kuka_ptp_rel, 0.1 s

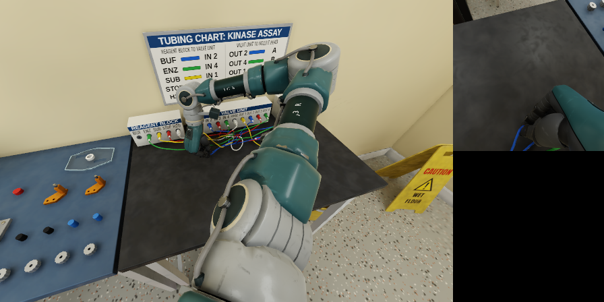R joints 40 108 -56 110 -68 77 118, 267 -469 57, -36 -35 -86, 31 83 -47, 0, tips 14 44 125, 17 53 126, 6 45 63, -10 43 56, -22 42 51. Torso joints 644. Base. Head -72 46. Camera 75 -83 516, 21 -66 -72, -95 -31 0

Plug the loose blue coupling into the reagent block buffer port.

PTP_REL {A1 -0.02, A2 -0.12, A3 0.27, A4 0.29, A5 -0.08, A6 0.10, A7 0.47}
